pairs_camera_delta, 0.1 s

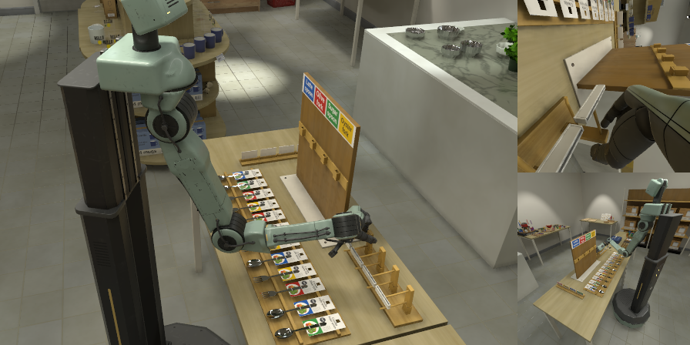R 365 205 1683, 71 45 54, -27 -54 80, 21, tips 19 28 149, 20 84 150, 8 52 90, -14 49 80. Base. Camera 1201, 2 -83 -55

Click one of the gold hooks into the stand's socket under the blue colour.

position x=+2 y=+2 z=+2 rotation rx=+0.0 ry=+0.1 rz=+0.0 grip=-8 thumb thumb_x=+0 thumb_y=+7 thumb_z=+0 index index_x=+0 index_y=-6 index_z=+0 middle middle_x=+0 middle_y=+0 middle_z=+0 ring ring_x=+0 ring_y=+0 ring_z=+0 | base forward=+0 left=+0 turn_left=+0.0
